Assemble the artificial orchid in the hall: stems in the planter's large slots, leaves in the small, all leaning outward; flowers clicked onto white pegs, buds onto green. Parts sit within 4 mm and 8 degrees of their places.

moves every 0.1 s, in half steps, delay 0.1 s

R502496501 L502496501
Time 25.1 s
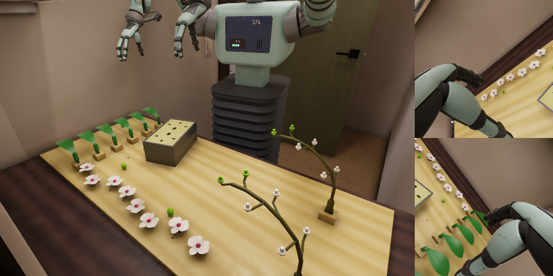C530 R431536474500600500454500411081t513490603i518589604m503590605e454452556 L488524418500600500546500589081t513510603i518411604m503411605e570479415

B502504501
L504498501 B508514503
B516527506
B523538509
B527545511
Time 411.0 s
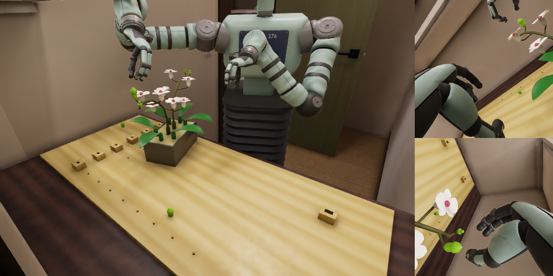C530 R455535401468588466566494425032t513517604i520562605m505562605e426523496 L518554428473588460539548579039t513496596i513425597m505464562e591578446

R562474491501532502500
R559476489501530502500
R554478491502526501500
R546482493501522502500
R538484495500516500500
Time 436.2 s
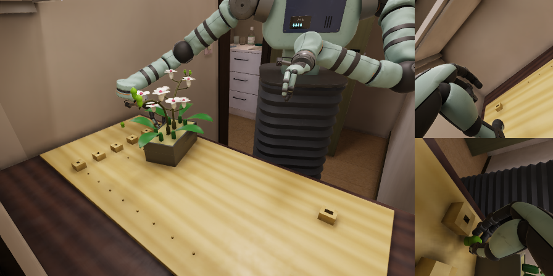C530 R449607471526587458585500553009t512527605i521549606m506548605e475539510 L553554400473588460539548579039t513496596i513425597m505464562e645547418

R502486501
hold
hold
Rt502510497i498493498m499497499
hold
hold
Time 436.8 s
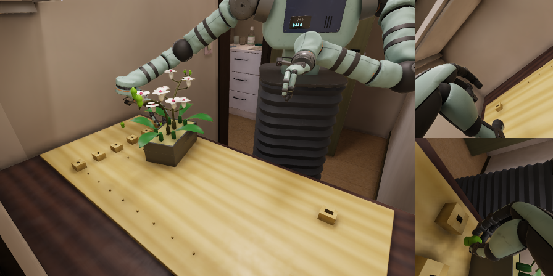C530 R449604471526587458585500553009t512527605i521549606m506548605e475538512 L553554400473588460539548579039t513496596i513425597m505464562e645547418

hold
hold
R502484501501502502500t503509497i498492497
R501468504502506506500
R505450509503514512500t503510497
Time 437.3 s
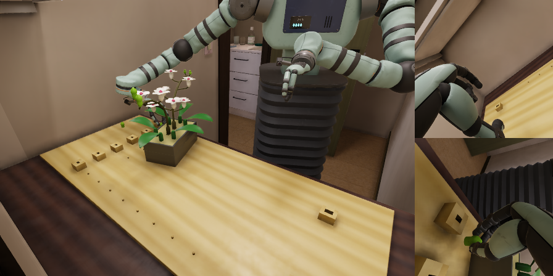C530 R449603471525587458585501552008t512527605i520549606m505548605e474537513 L553554400473588460539548579039t513496596i513425597m505464562e645547418

R508436512504522515500t502511497
R513422515503526518500
R516410518503530518500
R520402519502530516500
R524398518499530513500
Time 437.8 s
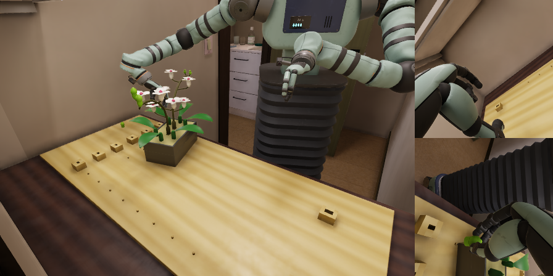C530 R450585475503591458593513534008t513527605i520549606m505547605e476526533 L553554400473588460539548579039t513496596i513425597m505464562e645547418

R532396516498528507500
R537398514497526503500
R546402508493524498500
R557406502491522492500e532486541
R567414493490518486500e533516528
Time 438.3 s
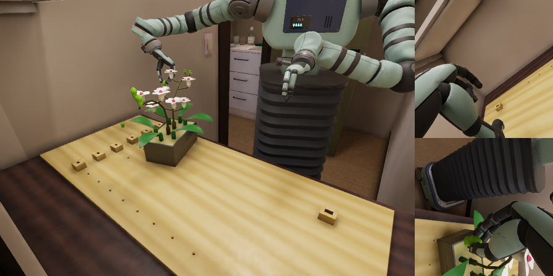C530 R458558478486590458598520509008t513527605i520549606m505547605e483511551 L553554400473588460539548579039t513496596i513425597m505464562e645547418

R572424483489516482500e524514518
R572438475490512478500
R570454467488510474500i498491497e508520500
R559472466489508476500e505536490
R546488470492504479500e502536487
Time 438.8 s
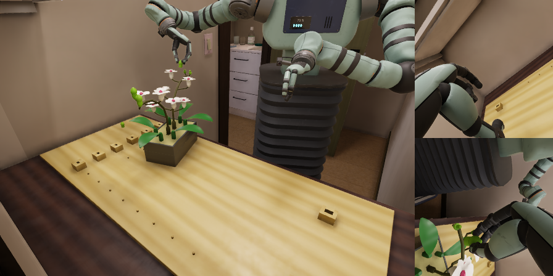C530 R477540473494588452600504494008t513527605i520549606m505547605e489514555 L553554400473588460539548579039t513496596i513425597m505464562e645547418

R527504480494502485500
R512510490495500491500
R505508496499500496500
hold
hold
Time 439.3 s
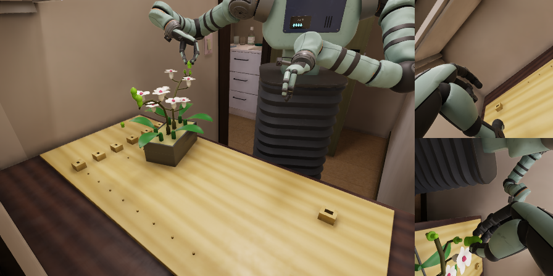C530 R484541469502586448599492492008t513527605i520549606m505547605e489520553 L553554400473588460539548579039t513496596i513425597m505464562e645547418

hold
R502500501
R501504504
R501506504
R502506501
R504502499
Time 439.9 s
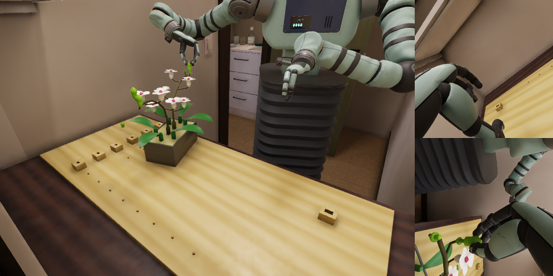C530 R484542469502586448599492492008t513527605i520549606m505547605e490521553 L553554400473588460539548579039t513496596i513425597m505464562e645547418

R505500496
R505500496
R505500496
R504502499
R501504502
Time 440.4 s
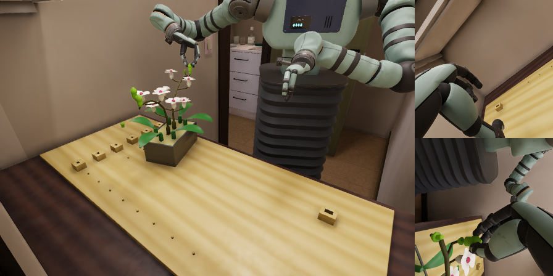C530 R484543468502586448599492492008t513527605i520549606m505547605e490522553 L553554400473588460539548579039t513496596i513425597m505464562e645547418

R501502502
hold
R502498499501500502500
hold
hold
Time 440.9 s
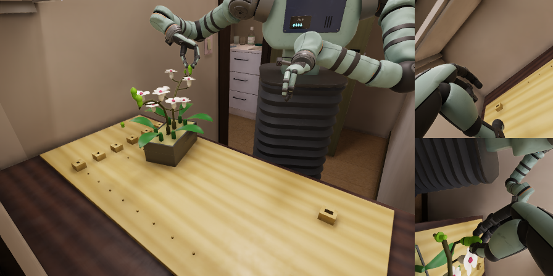C530 R484545468502586449599493492008t513527605i520549606m505547605e490522553 L553554400473588460539548579039t513496596i513425597m505464562e645547418

R504498501501500502500t502513496i498490496
R504502501t503520493i497486494m500494497
R505508503501500502500t504525490i497484493m500492496
R504514505
R502516506m500491496
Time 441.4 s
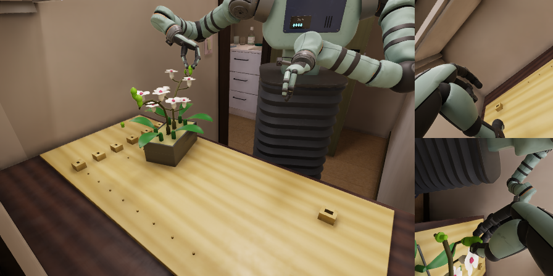C530 R485545469501586449599494492007t512528605i520548606m505547605e491523553 L553554400473588460539548579039t513496596i513425597m505464562e645547418

R501514504
R499514504t505526489i497488495m499489494
R497512503
R496504499
R496492495
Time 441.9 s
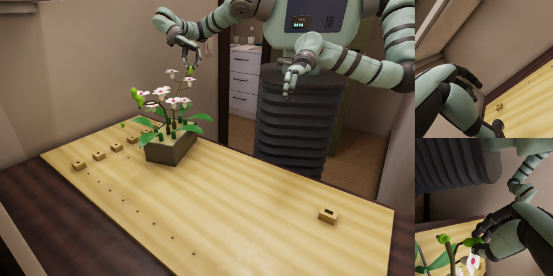C530 R485546469501586448599494492005t509528604i521544605m504548605e492524554 L554554400473588461539548579039t513496596i513425597m505464562e645547418

R498492494
hold
Rt505521492i496491496m501489495
Rt505522491i496490496m501488495
Rm500488494
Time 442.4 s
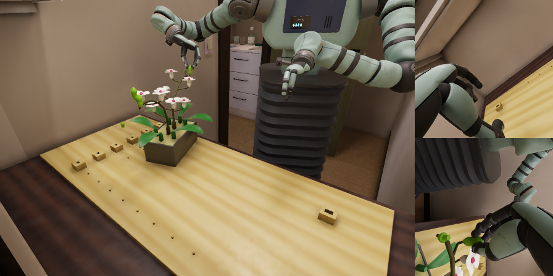C530 R484545469501586449599494492005t510530604i522545605m504549605e491523553 L553554400473588460539548579039t513496596i513425597m505464562e645547418

R502498499t504522491i496489495
hold
hold
Rt504521491i497490495
R501498498t502510497i498495498m501494498
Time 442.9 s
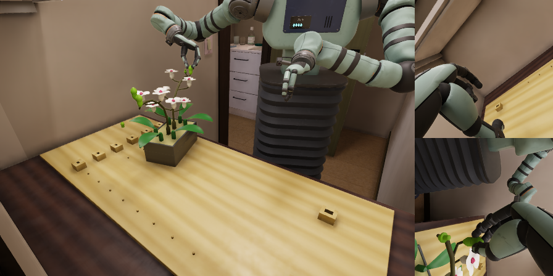C530 R484545469501586449599494492005t510530604i521545605m503549605e491523553 L553554400473588460539548579039t513496596i513425597m505464562e645547418

Rt500499500i500501500m500501500
hold
R500500500t500499500i500501500m500502500
Rt500498500i500502500m500502500
Rt500497500i500503500m500504500
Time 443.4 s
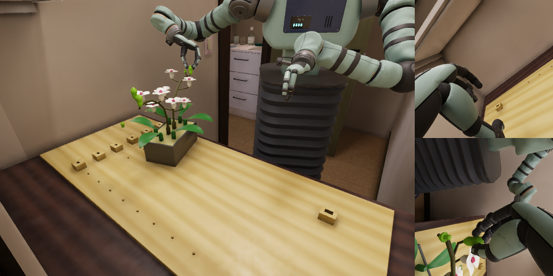C530 R484545468501586449599494492009t509528604i521548605m503551605e491523553 L553554400473588460539548579039t513496596i513425597m505464562e645547418

Rt502492500i500511500m500510500
Rt502490500i499515499m501514499
Rt503492500i498516499m501514499
Ri498508500m502506500
Ri499501500m501498500
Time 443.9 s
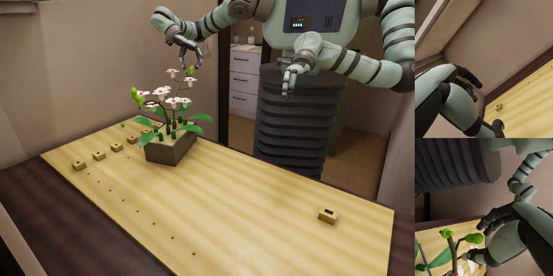C530 R484546468501586449599494492035t512518604i520564605m504566605e491523553 L553554400473588460539548579039t513496596i513425597m505464562e645547418

R502494499i500497500
R502482501i500497500
R499468502500502500500
R483458499502510501500
R463458494505518503500
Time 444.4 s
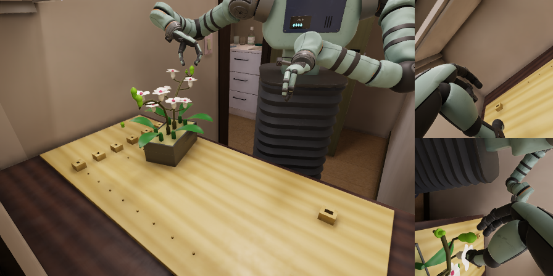C530 R483541469500586449599494490033t512517604i520562605m505562605e490521553 L553554400473588460539548579039t513496596i513425597m505464562e645547418

R440472488506526505500
R423488487506530507500
R416502489505532509500
R414514491505532509500
R417524495504532507500
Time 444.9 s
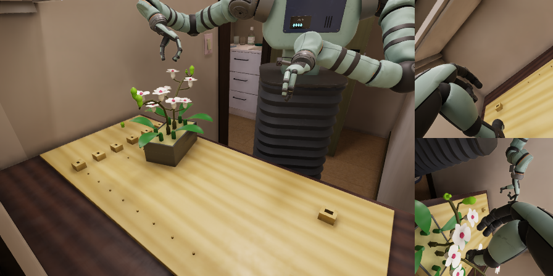C530 R463538466483588456594501465033t512517604i520562605m505562605e484516551 L553554400473588460539548579039t513496596i513425597m505464562e645547418

R419532500502534508500
R421538506502534508500
R424546509502532508500
R427552513502532506500
R430558516500532506500
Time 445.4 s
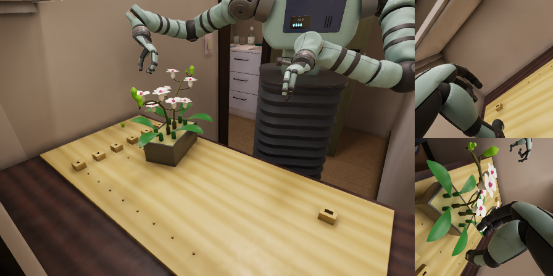C530 R440548467467588466579506439033t512517604i520562605m505562605e483521546 L553554400473588460539548579039t513496596i513425597m505464562e645547418

R433562519500532506500
R437566520499530504500
R440568523499530504500e513550473
R443572527499530504500
R448574528499530502500
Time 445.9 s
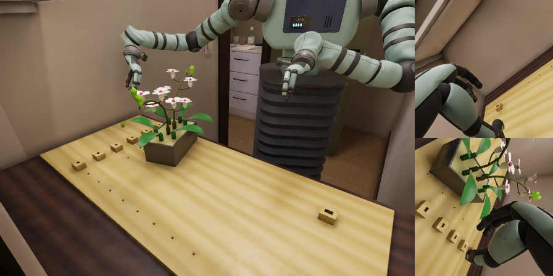C530 R421566473456587476558507419033t512517604i520562605m505562605e485532540 L553554400473588460539548579039t513496596i513425597m505464562e645547418

R450576529496530501500
R453578530496528501500
R455578532496528501500
R461574530496526499500
R468568526498524499500
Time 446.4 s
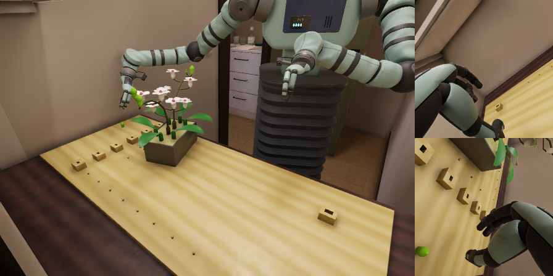C530 R407588481451586485535503406033t512517604i520562605m505562605e487542532 L553554400473588460539548579039t513496596i513425597m505464562e645547418

R477558521498520499500
R485546515498514499500
R492532509498510501500
R499520504500506500500
R502508501
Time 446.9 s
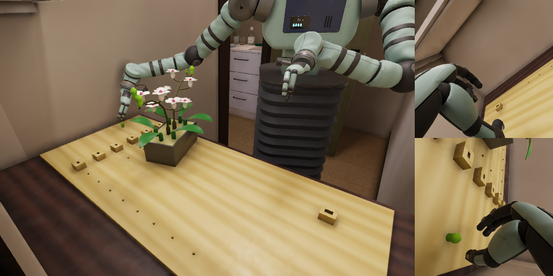C530 R402601486451586489521500402033t512517604i520562605m505562605e485546524 L553554400473588460539548579039t513496596i513425597m505464562e645547418

hold
hold
R502508501
R502518501
R502522499
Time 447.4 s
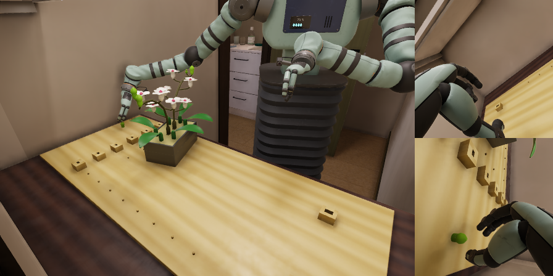C530 R402604486451587490521500402033t512517604i520562605m505562605e485546522 L553554400473588460539548579039t513496596i513425597m505464562e645547418

R502522499
R502518501
R502512501
R502504499
hold
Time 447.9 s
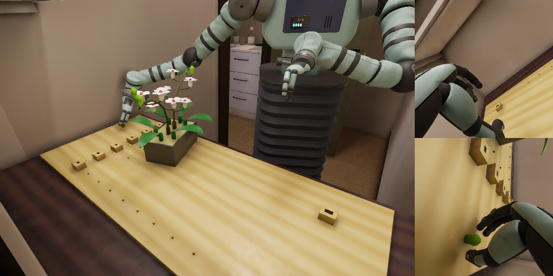C530 R402610486451587489521500402033t512517604i520562605m505562605e484546518 L553554400473588460539548579039t513496596i513425597m505464562e645547418

hold
Rt500502500i500498500m500498500
Rt500505500i500496500m500496500
hold
Rt500504500i500496500m500496500
Rt500504500i500496500m500496500
Rt500504500m500496500
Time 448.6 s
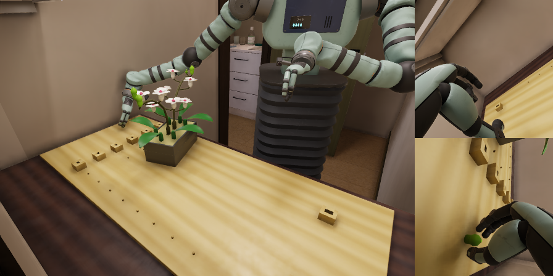C530 R402610486451587490521500402025t513521604i520558605m505558605e484546518 L553554400473588460539548579039t513496596i513425597m505464562e645547418

Rt500504500i500496500m500496500
Rt500504500i500496500m500496500
Rt500504500i500496500m500496500
Rt500504500i500496500m500496500
Rt500499500i500501500m500496500
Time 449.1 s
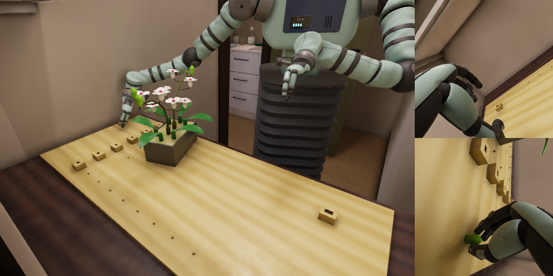C530 R402610486451587490521500402014t513526605i520552605m505552605e484546518 L553554400473588460539548579039t513496596i513425597m505464562e645547418

Rt500499500m500496500
Rm500496500
Rm500496500
Rt500503499m501500500
Rt501507498i500498499m500499499
